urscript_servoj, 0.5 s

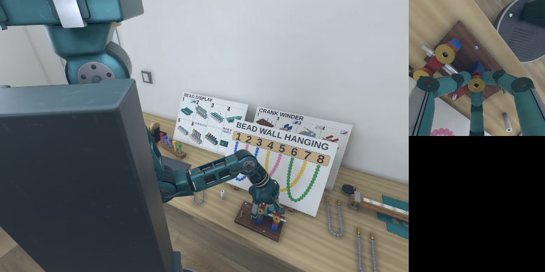R joints 80 5 98 -18 -66 -152, 117 -394 82, 0 -1 -100, 27 96 -1, 20, tips 0 -19 152, 15 9 152, -16 9 152. Torso joints 840. Base. Camera -343 -175 738, 83 -4 -56, -7 -100 -3
servoj([1.4000, 0.0863, 1.7068, -0.3092, -1.1490, -2.6603])
rq_move(220)
set_thumb([0.000, -0.019, 0.152])
set_index([0.015, 0.009, 0.152])
set_middle([-0.016, 0.009, 0.152])
set_torso([0.840])
set_base([0.000, 0.000, 0.0000])

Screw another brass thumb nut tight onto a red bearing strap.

servoj([1.3014, 0.2323, 1.5115, -0.6853, -1.5895, -1.8170])
rq_move(245)
set_thumb([0.000, -0.013, 0.150])
set_index([0.008, 0.004, 0.149])
set_middle([-0.008, 0.002, 0.148])
set_base([0.000, 0.000, 0.0001])
